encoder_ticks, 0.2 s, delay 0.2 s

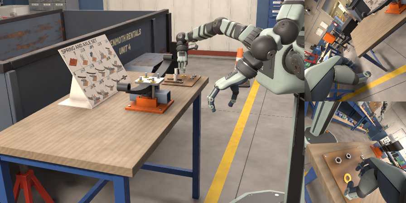R joints 134 72 -19 43 -31 -92 -110, 318 -620 833, 0 2 -100, 24 97 2, 22, tips 13 15 90, 13 63 92, 5 36 62, -8 34 55. L joints 168 10 -44 116 -36 -22 -37, 433 379 999, 0 0 -100, -97 25 0, 40, tips 37 -22 103, 17 -75 105, 6 -75 107, -11 -74 102. Torso joints 633. Base. Camera 791 1357 1388, -13 -93 -34, -99 15 -3
3573,2872,1837,2540,1697,1007,796,22,13,15,90,13,63,92,5,36,62,-8,34,55,3955,2160,1546,3370,1637,1796,1624,40,37,-22,103,17,-75,105,6,-75,107,-11,-74,102,633,0,0,2048

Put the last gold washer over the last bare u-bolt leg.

3497,2880,1897,2532,1731,1026,757,22,14,15,91,13,64,92,5,37,62,-8,34,55,3955,2160,1546,3370,1637,1796,1623,40,37,-22,103,16,-74,105,6,-74,107,-11,-75,103,633,0,0,2048
